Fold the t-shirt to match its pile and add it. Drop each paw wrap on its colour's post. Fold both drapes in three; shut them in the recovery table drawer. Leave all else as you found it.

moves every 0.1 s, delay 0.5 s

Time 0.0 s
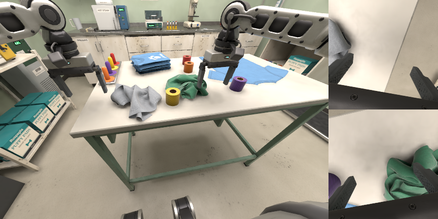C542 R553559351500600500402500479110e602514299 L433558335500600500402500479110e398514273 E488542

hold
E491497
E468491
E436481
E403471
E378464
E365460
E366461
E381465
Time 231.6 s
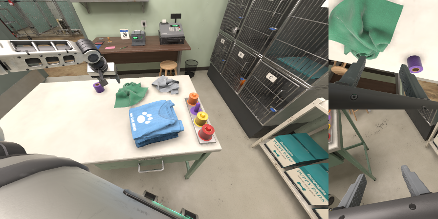C549 R620588240502569572600500498068e598488169 L430589378492589545401498486065e392525297 E520549

L464511519502494500500
L465510518503494500500
L472508514502495500500e508501509
L482506510501497500500e507500508
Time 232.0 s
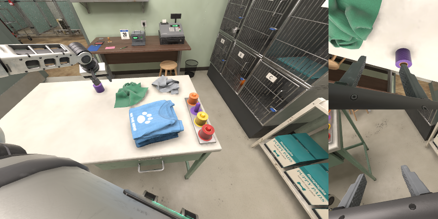C549 R620588240502569572600500498068e598488169 L415593386488587547403499477065e391527297 E520549

L491502505e504500505
L497501501
hold
hold
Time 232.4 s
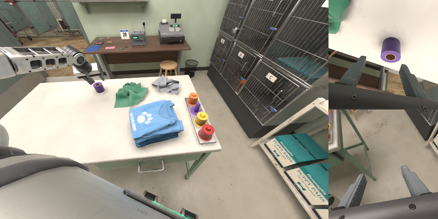C549 R620588240502569572600500498068e598488169 L399597395484586548405500468065e394528300 E520549

L500505502500500500507
L499510504
L498515506
L498519507
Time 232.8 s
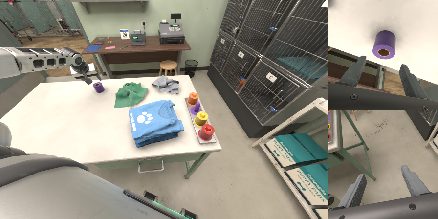C549 R620588240502569572600500498068e598488169 L394599397482586549406500466065e396528303 E520549

L497521507
L498521508
L498521508
L498520507
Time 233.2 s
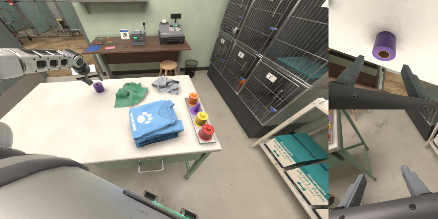C549 R620588240502569572600500498068e598488169 L394602399482586549406500465072e397529304 E520549

L498515505
L498510503
L499505501
hold
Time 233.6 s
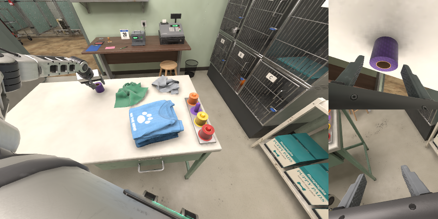C549 R620588240502569572600500498068e598488169 L393611402482586549406500466072e402534309 E520549

hold
L500500500500500500496
hold
L500500500500500500496
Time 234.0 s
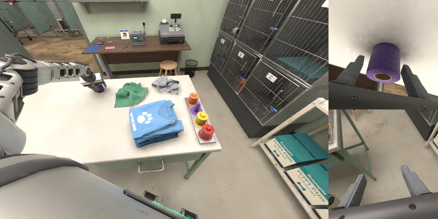C549 R620588240502569572600500498068e598488169 L392617404482586549406500465072e407539312 E520549

hold
L500500500500500500496
hold
L500500500500500500496
hold
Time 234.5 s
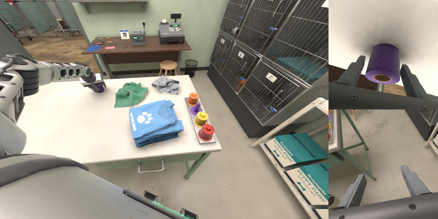C549 R620588240502569572600500498068e598488169 L392617404482586549406500465068e407539312 E520549

L500500500500500501496
hold
L500500500500500500496
hold
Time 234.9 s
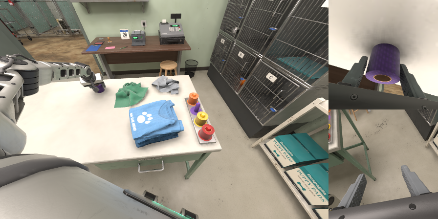C549 R620588240502569572600500498068e598488169 L392617404482586549406500465059e407539312 E520549

L500500500
hold
hold
hold
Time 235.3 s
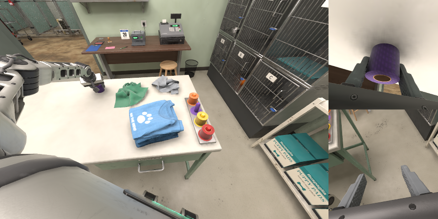C549 R620588240502569572600500498068e598488169 L392617404482585549406500466053e407539312 E520549

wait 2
L500488500
L500475501
L499465500
L500461500e489479492
L501467499500501500500e490483493
L504477498500503500500e492490493
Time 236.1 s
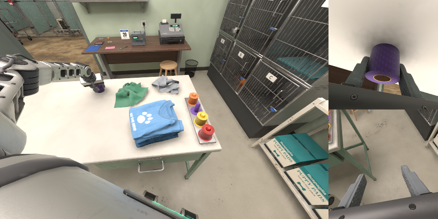C549 R620588240502569572600500498068e598488169 L392617404482585549406500466053e407539312 E520549

L510484496500505500500e492492493
L517486494500507500500
L525487491500507500500
L531487489500507500500
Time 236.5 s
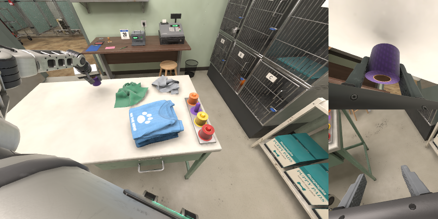C549 R620588240502569572600500498068e598488169 L392601404482585549406500466053e403532309 E520549

L537489488500507500500
L542490486500507499500
L546491484500506499500
L548491483500506500500e500493499
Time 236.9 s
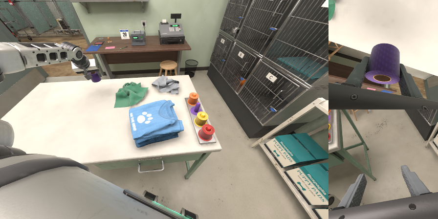C549 R620588240502569572600500498068e598488169 L397594402486585550404500474053e399528306 E520549

L550493483499507500500
L552494482499507500500
L552495482500507500500
L551496482500507500500
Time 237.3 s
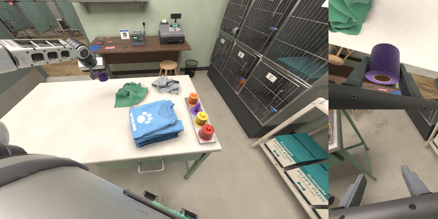C549 R620588240502569572600500498068e598488169 L414589396492585552401500484053e395526302 E520549

L550497483499507500500e513492512
L548498484500507500500e516492514
L545498485500507500500e515494513
L542500486500507499500e516495513
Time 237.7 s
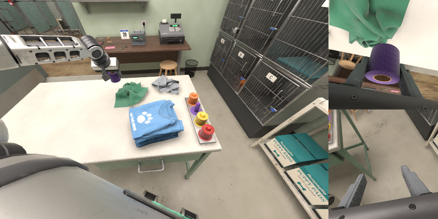C549 R620588240502569572600500498068e598488170 L436586388496585552400500494053e396523302 E520549

L541500486500507499500
L541500486500506500500
L541500486499506500500
L540501486499507500500
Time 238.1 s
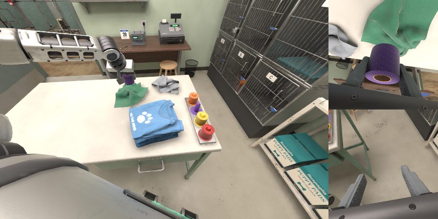C549 R620588240502569572600500498068e598488170 L458585380501585552400499504053e401521307 E520549

L541501486500507500500e524495513
L541501486500506500500e526496513
L542501486500506499500e527496512
L541502486500507499500
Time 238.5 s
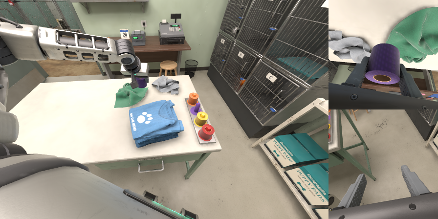C549 R620588240502569572600500498068e598488169 L476585374507585552401500514053e409519313 E520549

L541501487500507500500
L541502487500506500500
L541503487500506500500e533498508
L541502488500507500500
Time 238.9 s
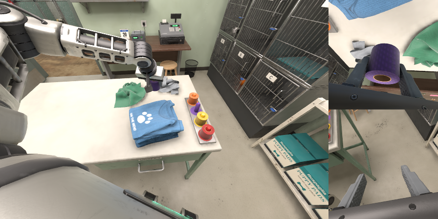C549 R620588240502569572600500498068e598488169 L494585368512586550403500523053e420518319 E520549

L540502489500507500500
L540503489500506499500
L539504490500506499500
L539504491501506500500e533502500
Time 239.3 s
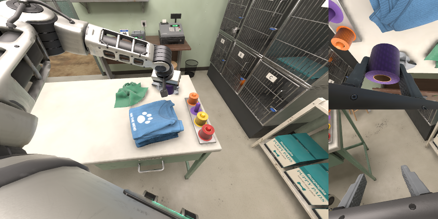C549 R620588240502570572600500498068e598488169 L512586362517586549405500533053e433517324 E520549

L538508492501505500500
L536511493
L528512495
L519510497
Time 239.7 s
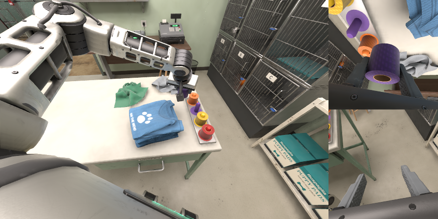C549 R620588240502569572600500498068e598488169 L530587357522586547409500542053e447518326 E520549

L510505499
hold
hold
hold
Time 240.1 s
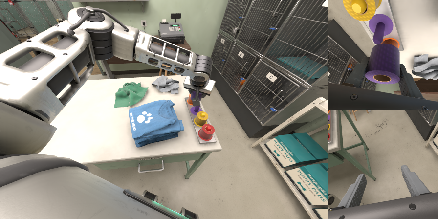C549 R620587240502569572600500498068e598487170 L546591353524585546412500547053e462521325 E520549

L500503500
L500507500
L499512500
L499514500
L500515499
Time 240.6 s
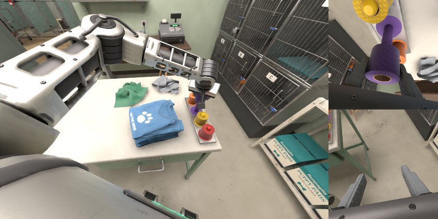C549 R620587240502569572600500498068e598487170 L549593353524585546412500547053e467523325 E520549

L500515500e505504499
L500516500e504507500
L500514500e503509501
L500511500e502506500
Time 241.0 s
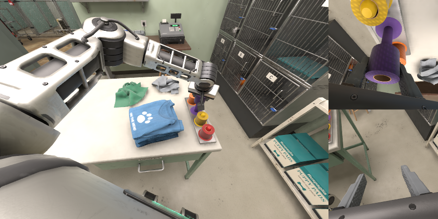C549 R620587240502569572600500498068e598487170 L549596353524585546412500547053e468525325 E520549

L499509500
hold
hold
hold
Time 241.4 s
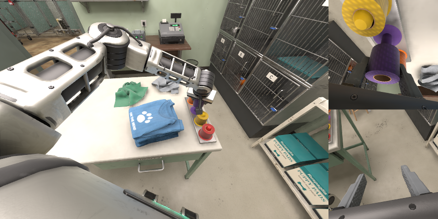C549 R619587240502569572600500498068e598487170 L549603353524585546412500547053e469528325 E520549

L500500500500500501513
hold
hold
hold
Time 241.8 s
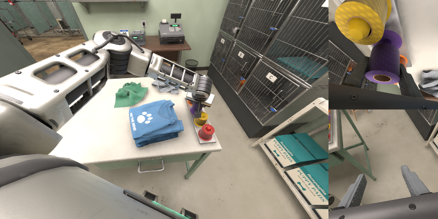C549 R620588240502569572600500498068e598488169 L549606353525585546412500547053e470531324 E520549

hold
hold
L500487499
L500473500
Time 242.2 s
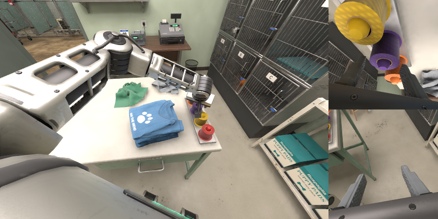C549 R620588240502569572600500498068e598488169 L549607353524585546412499547066e470531324 E520549

L500465500
L499467501499499500500
L495480505498495500500e496488500
L489494511497491501500e497495500
L481501520496488501500e494499501
L474503528495487501500e489502502
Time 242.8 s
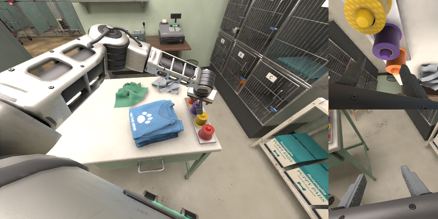C549 R620588240502569572600500498068e598488170 L549599353524585547412499547066e469528325 E520549

L470504531495487501500e487502502
L470505529496487501500
L472509527496488501500
L475515524496489501500
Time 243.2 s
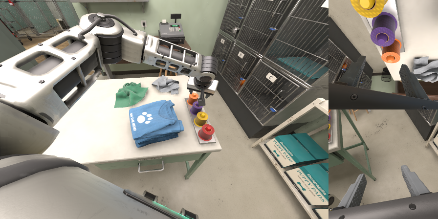C549 R620588240502569572600500498068e598488169 L546592356519587546408500538066e467523325 E520549

L476523523497490501500
L477527521497491501500
L482524516498492501500
L488517511499495500500
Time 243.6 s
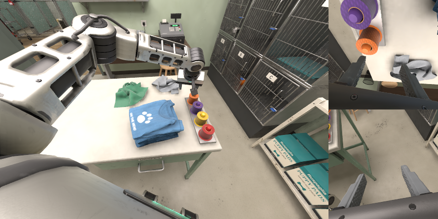C549 R620587240502569572600500498068e598487170 L533593369509590542402501519066e462523326 E520549

L494509505499498500500
L498502502500499500500
hold
hold
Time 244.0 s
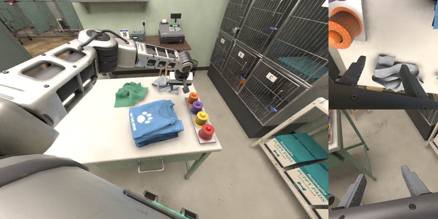C549 R620587240502569572600500498068e598487170 L523604379502593538400500504066e461530326 E520549

L500502504501500500474
L500504509502499500500
L500507513503499500500
L500509516503499500500
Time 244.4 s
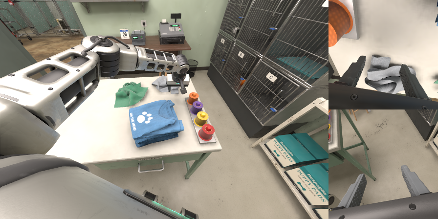C549 R620587240502569572600500498068e598487170 L521607381500593537400500501066e461533326 E520549

L500511516504499500500
L500512514504499500500
L500512513503498500500
L500513511502499500500
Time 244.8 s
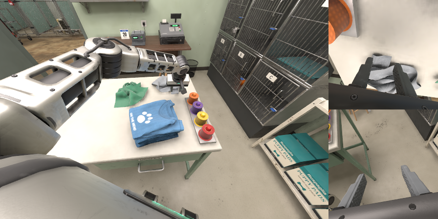C549 R620587240502569572600500498068e598487170 L521608383500592539400500500040e462534326 E520549

L500515510502500500500
L499516508
L500513506
L500508504
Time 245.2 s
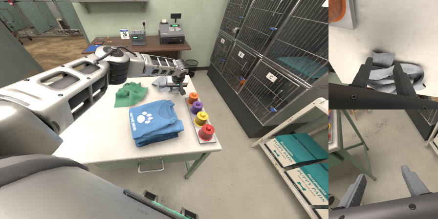C549 R620587240502569572600500498068e598487170 L521613390499590544400500498040e466539325 E520549

L500504501
L500504500
hold
hold
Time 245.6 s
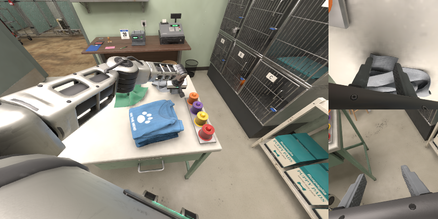C549 R620587240502569572600500498068e598487170 L521619394499589545400500498040e472545322 E520549

L500503500499500500492
hold
L499503499500500500492
L499503499
L499503500499500501492
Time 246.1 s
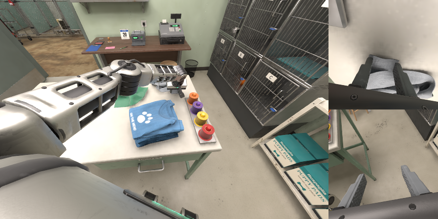C548 R620588240502569572600500498068e598488170 L521620395499589546400500498040e474547322 E520549

hold
L499503499500499500493
L499503499500500500500
L499503499499500501497
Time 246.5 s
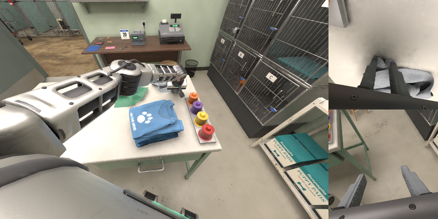C549 R620588240502569572600500498068e598488170 L521620395500589546400501498023e473546322 E520549

hold
L499503499500500500497
hold
hold
